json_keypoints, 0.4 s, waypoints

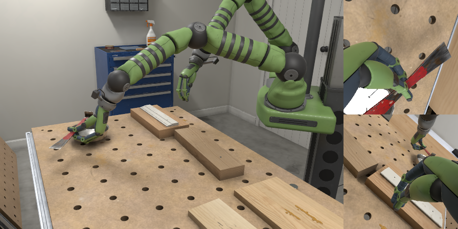R 476 285 117, 5 11 -99, 44 89 12, 0, tips 14 38 145, 24 46 144, 5 47 144. L 783 686 72, 91 11 -41, 42 -18 89, 1, tips 19 -27 147, 23 -45 139, 7 -41 136. Camera 148 1539 502, 28 -90 -34, -95 -30 1
{"right": {"points": [469.5, 271.2, 236.4, 471.5, 275.8, 116.1, 480.3, 293.6, 118.6], "thumb": [14.0, 38.0, 145.2], "index": [23.8, 46.1, 144.3], "middle": [5.3, 46.8, 144.5]}, "left": {"points": [674.6, 673.4, 121.1, 787.8, 684.1, 81.3, 779.0, 687.9, 62.9], "thumb": [18.7, -27.2, 146.9], "index": [22.8, -45.1, 139.5], "middle": [6.8, -40.7, 136.1]}}

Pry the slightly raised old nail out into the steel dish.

{"right": {"points": [469.9, 271.0, 236.0, 471.9, 275.6, 115.7, 480.7, 293.4, 118.2], "thumb": [14.1, 36.6, 145.1], "index": [23.4, 44.4, 143.5], "middle": [5.6, 45.5, 143.7]}, "left": {"points": [674.2, 680.2, 101.3, 787.5, 679.2, 60.6, 779.2, 677.9, 42.4], "thumb": [18.4, -50.9, 144.8], "index": [19.0, -31.2, 131.4], "middle": [4.6, -29.4, 127.1]}}
